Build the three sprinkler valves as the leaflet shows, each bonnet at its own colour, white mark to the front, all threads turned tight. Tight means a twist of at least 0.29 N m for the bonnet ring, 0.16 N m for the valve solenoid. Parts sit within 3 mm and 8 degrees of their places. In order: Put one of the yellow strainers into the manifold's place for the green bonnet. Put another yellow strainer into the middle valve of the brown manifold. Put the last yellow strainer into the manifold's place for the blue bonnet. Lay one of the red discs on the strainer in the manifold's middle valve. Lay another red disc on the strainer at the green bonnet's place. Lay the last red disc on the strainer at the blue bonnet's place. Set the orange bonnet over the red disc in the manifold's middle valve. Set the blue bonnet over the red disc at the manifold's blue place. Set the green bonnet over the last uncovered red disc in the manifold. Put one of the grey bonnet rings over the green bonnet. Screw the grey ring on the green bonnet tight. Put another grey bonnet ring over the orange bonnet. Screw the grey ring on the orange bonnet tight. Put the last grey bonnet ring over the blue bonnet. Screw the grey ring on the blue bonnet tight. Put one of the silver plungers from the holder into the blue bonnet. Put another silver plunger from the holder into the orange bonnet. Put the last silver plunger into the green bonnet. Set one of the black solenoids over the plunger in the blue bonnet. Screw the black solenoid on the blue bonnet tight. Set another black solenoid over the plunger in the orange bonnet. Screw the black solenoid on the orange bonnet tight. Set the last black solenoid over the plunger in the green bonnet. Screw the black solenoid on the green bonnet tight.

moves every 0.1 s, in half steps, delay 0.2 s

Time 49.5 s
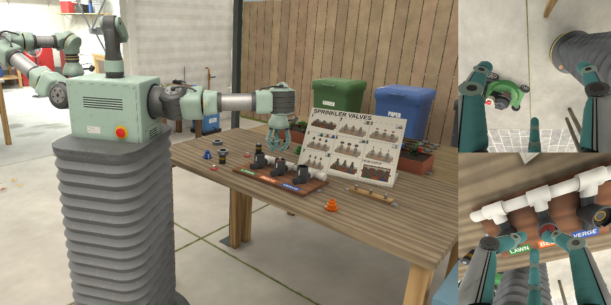C519 R552629650500600500499500400030t500477646i520511646m480511647e546563581 L326584685500600500597500476142t500582647i571459647m429459647e275527637

R430518648
R430520645e458490657
R430522645e447500657
R431526644
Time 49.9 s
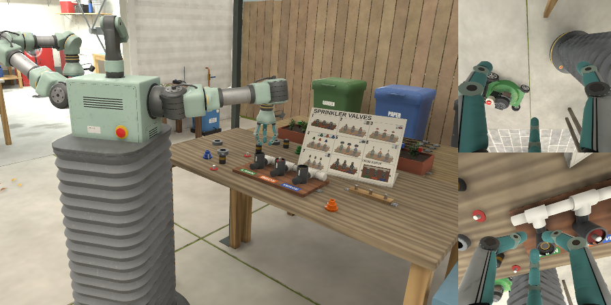C519 R541632675500600499499499400030t500477646i520511646m480511647e542560606 L326584686500600500597500476142t500582647i571459647m429459647e274527637

R435540637
R441558625
R456572594
R471576559
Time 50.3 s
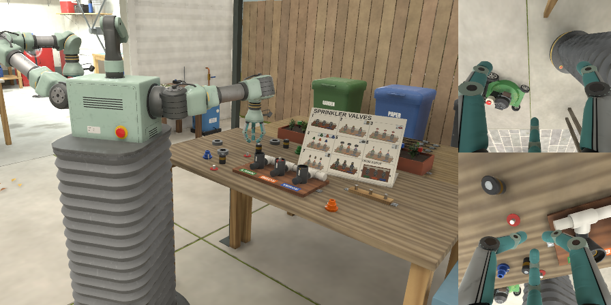C519 R530638699500600499499499400030t500477646i520511646m480511647e530563630 L326584686500600500597500476142t500582647i571459647m429459647e274527637

R487564527
R496546507
R499524499
R500512497
